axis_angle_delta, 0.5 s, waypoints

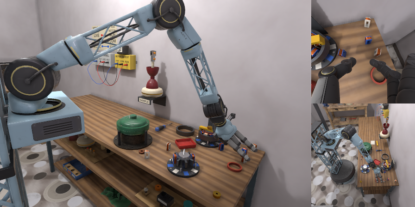R 882 -251 90, 57 -7 -82, -9 -100 1, 38, tips 0 -32 176, 30 122 159, 0 29 178, -30 125 157. Base. Camera 12 -741 583, 57 77 -29, 81 -59 3

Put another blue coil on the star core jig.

position: 9.3 -2.6 -1.9; rotation: 0.09 -0.19 0.98 11.8; gripper: 3.8; thumb: 0.0 0.0 0.0; index: 0.0 0.3 -0.3; middle: 0.0 0.1 0.1; ring: 0.0 -0.1 0.0
base: 0.0 0.0 0.0
